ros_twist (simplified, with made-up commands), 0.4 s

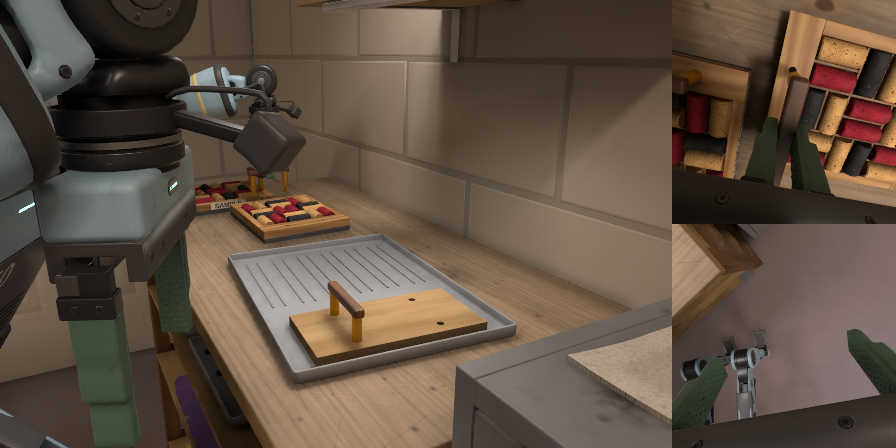R 403 -364 192, 0 0 -100, 0 -100 0, 110. L 381 626 97, 1 0 -100, 43 -90 0, 13. Base. Camera 509 -666 369, 2 95 -30, 100 -3 -2

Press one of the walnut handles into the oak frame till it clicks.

right_twist: {linear: {x: 0.000, y: 0.000, z: 0.000}, angular: {x: 0.00, y: 0.00, z: 0.00}}
right_gripper: {position: 0.110}
left_twist: {linear: {x: 0.002, y: 0.002, z: -0.015}, angular: {x: 0.00, y: 0.00, z: 0.00}}
left_gripper: {position: 0.000}
cmd_vel: {linear: {x: 0.000, y: 0.000}, angular: {z: 0.000}}
